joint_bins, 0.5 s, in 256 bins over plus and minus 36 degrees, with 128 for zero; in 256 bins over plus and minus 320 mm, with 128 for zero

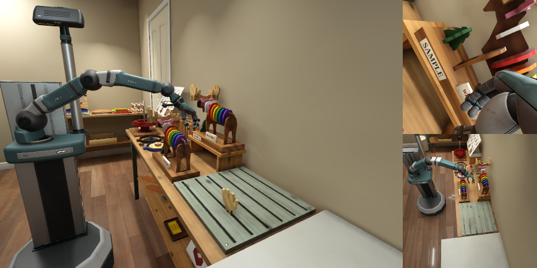R joints -71 50 52 36 -32, 308 725 1013, 36 4 -93, -12 99 0, 24, tips 15 28 124, 24 66 125, 6 67 125. Torso joints 574. Base. Camera 1241 262 1254, -84 47 -26, 48 87 3

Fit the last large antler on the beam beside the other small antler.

128 128 129 128 128 64 128 128 128 128 128 128 128 128 128 128 183 127 119
